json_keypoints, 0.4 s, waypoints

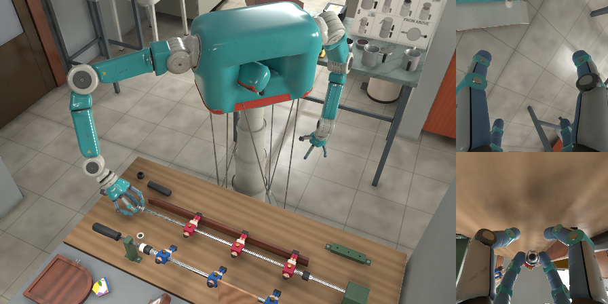R 271 -526 859, 46 49 -74, -20 87 46, 37, tips 0 -30 123, 30 0 123, 0 21 124, -21 0 124. L -69 358 587, -33 0 -94, -75 -61 27, 126, tips 0 73 123, 73 0 123, 0 -73 123, -73 0 123. Base. Camera 1241 -458 2032, -68 19 -70, 29 96 -1
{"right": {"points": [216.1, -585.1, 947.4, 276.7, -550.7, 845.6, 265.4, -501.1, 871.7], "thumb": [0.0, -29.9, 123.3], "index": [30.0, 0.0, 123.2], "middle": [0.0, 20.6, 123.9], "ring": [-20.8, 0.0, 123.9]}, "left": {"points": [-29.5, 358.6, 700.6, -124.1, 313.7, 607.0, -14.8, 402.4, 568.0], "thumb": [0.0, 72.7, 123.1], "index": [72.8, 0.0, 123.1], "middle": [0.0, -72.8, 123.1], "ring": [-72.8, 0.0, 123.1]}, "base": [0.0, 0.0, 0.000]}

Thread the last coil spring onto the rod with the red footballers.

{"right": {"points": [216.2, -585.3, 948.3, 277.3, -553.4, 845.2, 264.8, -498.7, 874.0], "thumb": [0.0, -33.9, 123.3], "index": [34.0, 0.0, 123.2], "middle": [0.0, 24.3, 124.2], "ring": [-24.5, 0.0, 124.3]}, "left": {"points": [-29.3, 358.6, 700.6, -123.9, 313.7, 607.0, -14.6, 402.4, 568.0]}}
